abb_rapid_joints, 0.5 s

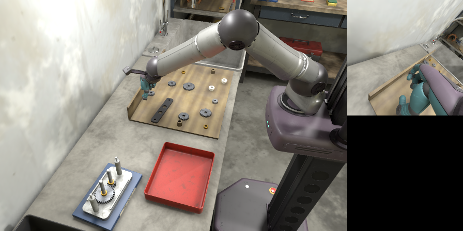R joints -26 55 -37 87 -8 25 86, 657 -72 965, 16 7 -98, 37 -93 -1, 27, tips 16 18 107, 16 76 107, 7 44 74, -10 40 66, -22 39 59. Torso joints 771. Base. Camera 357 810 1697, 13 -72 -68, -98 -20 1
MoveAbsJ [-26.0,55.0,-37.0,87.3,-8.2,24.8,86.2], vmax, fine, tool0;
g_MoveTo 26.7;
Set_thumb [16.3,18.2,106.6];
Set_index [16.4,76.0,107.2];
Set_middle [6.5,43.9,73.8];
Set_ring [-9.7,40.1,66.0];
Set_little [-21.6,38.8,59.3];
Set_torso [770.7];
Set_base [0.0,0.0,0.0];

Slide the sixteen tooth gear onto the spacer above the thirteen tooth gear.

MoveAbsJ [-17.9,65.5,-40.3,76.3,-1.9,35.4,95.9], vmax, fine, tool0;
g_MoveTo 27.0;
Set_thumb [16.5,18.1,107.3];
Set_index [15.8,76.6,107.3];
Set_middle [6.5,43.8,73.3];
Set_ring [-10.5,40.2,66.2];
Set_little [-21.1,38.8,59.1];
Set_base [-0.2,0.0,0.0];
